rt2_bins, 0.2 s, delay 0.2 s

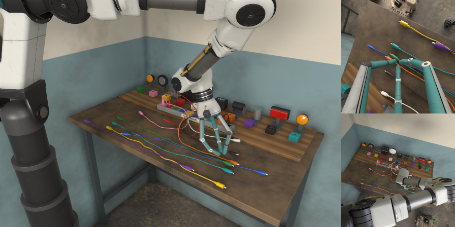R 216 -579 45, -20 -33 -92, 46 80 -39, 9, tips 0 -12 198, 9 5 198, -9 6 197. Base. Camera -589 -516 608, 88 13 -46, 14 -99 -1

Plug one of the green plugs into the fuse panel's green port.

0 128 127 122 123 131 128 230 128 128 128 128 128 128 128 128 128 128 128 128
